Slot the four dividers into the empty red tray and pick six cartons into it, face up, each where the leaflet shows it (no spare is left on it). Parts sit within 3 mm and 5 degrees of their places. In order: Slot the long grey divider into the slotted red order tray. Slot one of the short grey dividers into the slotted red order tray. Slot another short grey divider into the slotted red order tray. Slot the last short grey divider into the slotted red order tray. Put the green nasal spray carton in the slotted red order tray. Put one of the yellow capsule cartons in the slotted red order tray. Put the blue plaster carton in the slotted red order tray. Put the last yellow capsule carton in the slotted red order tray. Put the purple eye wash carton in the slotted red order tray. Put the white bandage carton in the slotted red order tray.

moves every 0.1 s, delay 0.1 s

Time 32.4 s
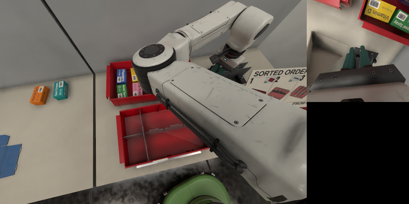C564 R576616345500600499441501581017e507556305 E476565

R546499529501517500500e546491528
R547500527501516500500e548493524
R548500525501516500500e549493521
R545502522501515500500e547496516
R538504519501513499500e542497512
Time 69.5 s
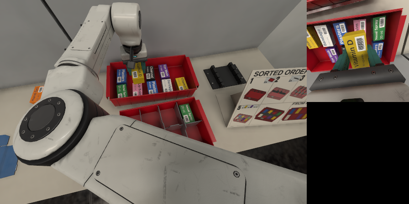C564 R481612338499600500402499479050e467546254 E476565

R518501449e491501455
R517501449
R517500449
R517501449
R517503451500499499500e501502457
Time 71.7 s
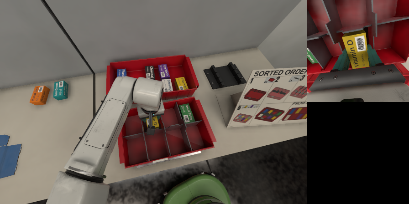C564 R496635294500600500402500478050e470560217 E476565

R500523499
R500517499
R500511500
R500508500
R501504500
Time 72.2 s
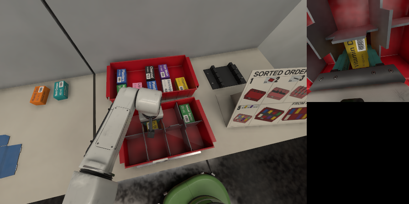C564 R496646294500600500402500478050e472565218 E476565

hold
hold
R500500500500501500514
R500500500500501500505
R500500500500500500500
hold
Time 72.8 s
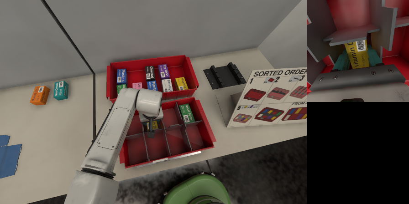C564 R496647294500600500402500479051e472565218 E476565

R500500500
hold
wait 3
R500494500
R500486500
R500473500
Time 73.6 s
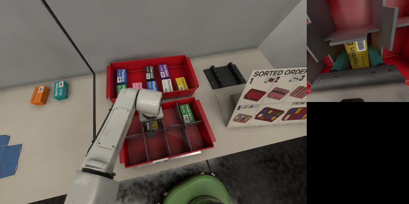C564 R496647294500600500402500479055e472565218 E476565

R500463500
R500457501
R500455504e490476504
R501457514e490477516
R502463526500501500508
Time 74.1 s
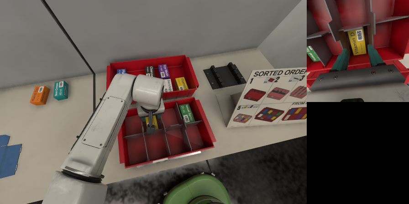C564 R496628295500600500402500479055e468556218 E476565

R502475539
R502487549500501500500
R502495554500502500500
R502499555500502500500e505498554
R502504553e508498552
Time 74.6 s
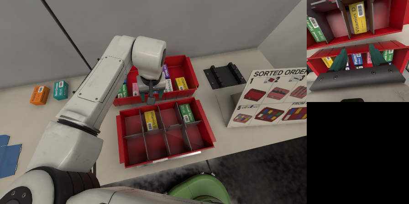C564 R497616315500600500402500481063e466551239 E476565

R502509550500501500500
R502520540
R501527528501501500500
R500526514
R499519505
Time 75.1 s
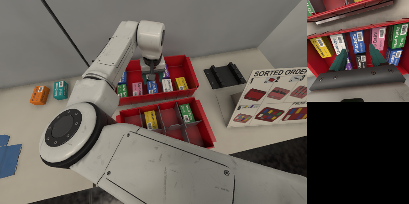C564 R498623338501600499402500482063e471554261 E476565

R500510501
hold
hold
hold
R499505500
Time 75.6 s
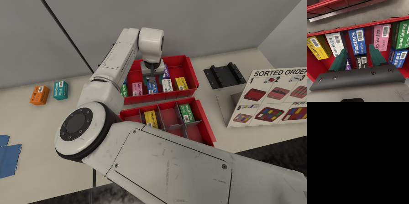C564 R497628340500600500402500483063e473557262 E476565

R499511500
R500521500e504507502
R501528500
R500531500
R500530500
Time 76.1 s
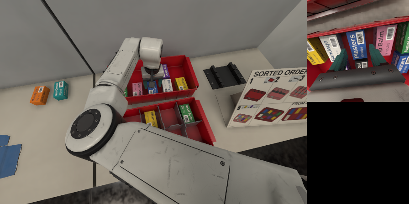C564 R497638340500600500402500483063e474560262 E476565

R500523500
R500515500
R500507500
hold
hold
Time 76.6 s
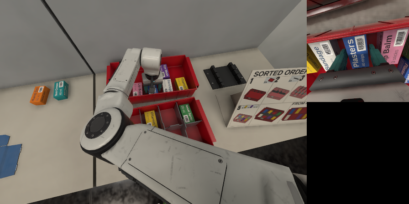C564 R497647340500600500402500483063e477566263 E476565

R500500500500501501492
hold
R500499500500500500500
R500499499
R500499499500500500492
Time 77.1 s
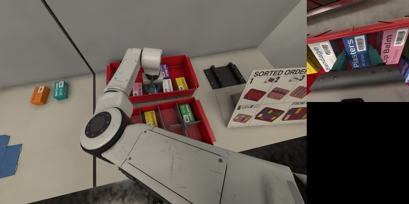C564 R497647340500600500401500483055e477566263 E476565

hold
R500500500500500500492
hold
R500500500500500500492
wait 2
R500494500
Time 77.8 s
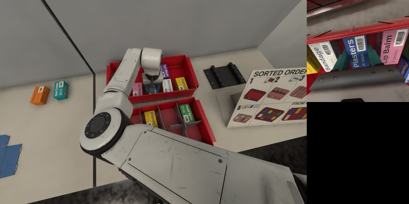C564 R497647340500600500401500483050e477566263 E476565

R500486500
R500473500e492485500
R500463500e490480499
R500456500e490478499
R500455499e491479498
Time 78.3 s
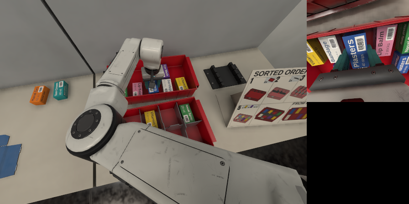C564 R497635340500600500401500483050e475560262 E476565

R498455495e490477495
R495457488e488477488
R488466475500499500500e486482474
R482478463e486489461
R479489454499499499500e488494452
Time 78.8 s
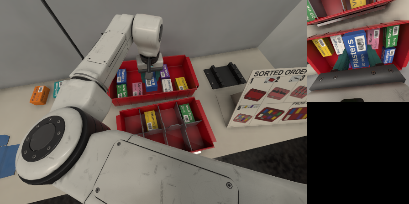C564 R494614332499600501402499483050e469549256 E476565

R478496451499498499500e491497448
R477499450e494498446
R476500450e497497445
R476501450499499500500
R477502452500498500500
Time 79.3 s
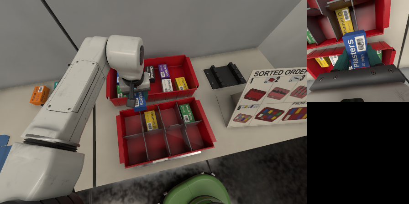C564 R482613306500600500402500481050e465547229 E476565

R481509458
R485516465
R491517479
R495514491
R499508498
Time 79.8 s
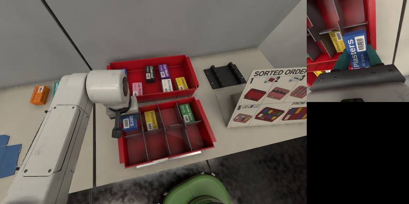C564 R474619289500600500402500479050e468550207 E476565

R500503499
hold
hold
hold
R501505501
R500511501499499500500e500503503
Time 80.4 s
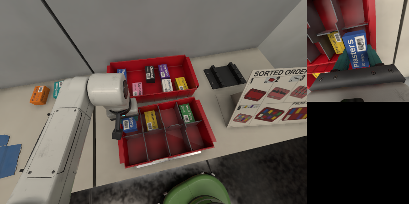C564 R474620289500600500402500479050e469550207 E476565

R500520500e501507503
R500526500e503511502
R500530500
R500530500
R500530499
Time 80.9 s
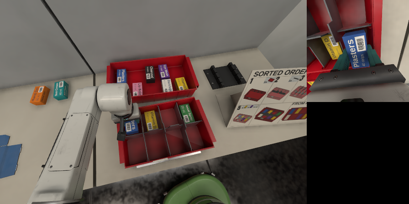C564 R474633289500600499402500478050e470555209 E476565

R500528500
R500523500
R501516500
R500511500
R500508500
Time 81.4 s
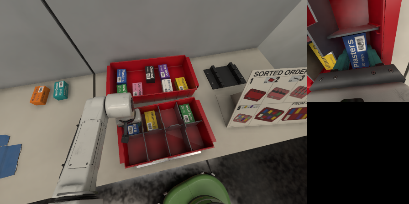C564 R474646289500600499402500478050e472563210 E476565

R500505500
hold
hold
R500500500500500500514
R500500500500500500506
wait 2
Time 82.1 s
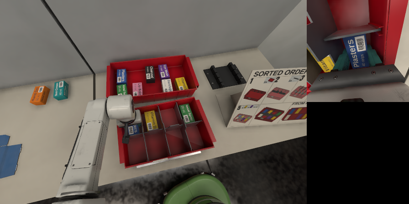C564 R474647289500600500402500478050e473564210 E476565

hold
hold
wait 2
R500493500
R500484500
R500471500e493483497
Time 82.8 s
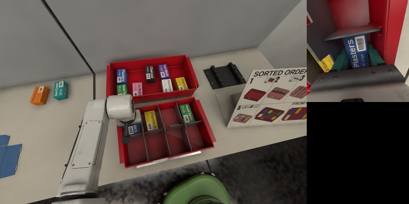C564 R474647289500600500402500478056e473564210 E476565

R501461500e491477496
R502455501e491475497
R504454503
R513458511
R524465520500501500505
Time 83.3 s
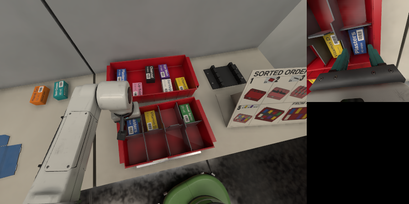C564 R475627290500600500402500478056e469553208 E476565

R534477529
R540489535e494501544
R544497538e497505551
R544500538e500506553
R544500537
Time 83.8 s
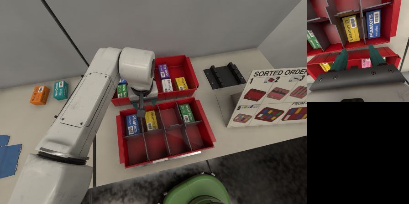C564 R492616305500600500402500479061e466551227 E476565

R544500538
R544500538
R544500538e514505554
R544500537e518503554
R544500537e521503552
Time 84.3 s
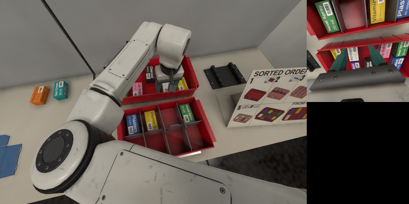C564 R515616325500600500402500479061e470555256 E476565

R543503537e525505549
R540508534e526506544
R532518527
R522527519
R512526511
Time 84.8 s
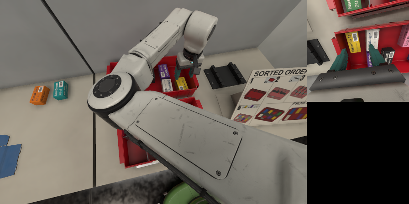C564 R537621344500600499402499479061e485559282 E476565

R505519505501501500500
R501509501
hold
hold
hold
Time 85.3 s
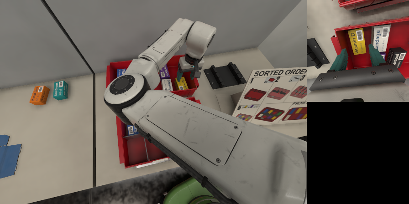C564 R539628346500600500402500480061e487562282 E476565

R499505500
R499512500
R499521500
R500527500e505510498
R500531500e506511499
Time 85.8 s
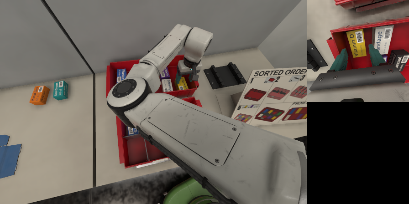C564 R538635346500600500402500480061e487565282 E476565

R501530500
R501524500
R500515500500500500500
R500507499
hold
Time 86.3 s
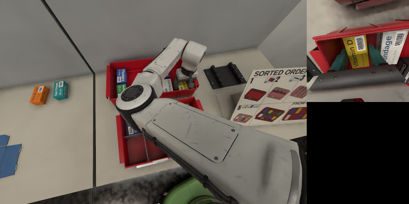C564 R539647346500600500402500480061e491570281 E476565

hold
R500500500500500500492
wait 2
R500499500
hold
R500499500500500500492
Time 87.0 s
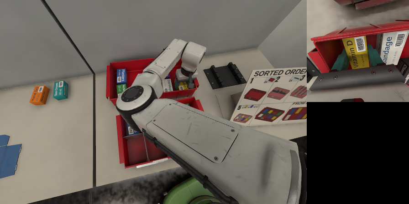C564 R539647346500600500402500480053e491570281 E476565

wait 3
R500500500500500500492
hold
hold
R500493500
R500485500
R500472500
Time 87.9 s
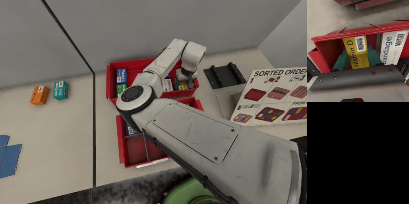C564 R539646346500600500402500480050e490570281 E476565

R500462500e491481503
R500455500e490477505
R500454499e491477505
R501455492e490480500
R502457483e488482495
